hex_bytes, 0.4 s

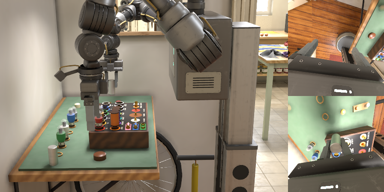R -164 470 1776, -1 100 0, 100 1 0, 32. L -151 370 1021, 0 100 0, -1 0 100, 110. Base. Camera 644, 0 29 96, 100 2 0

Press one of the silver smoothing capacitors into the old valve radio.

5C59908A2800800800CDC800800800800800800000800800800
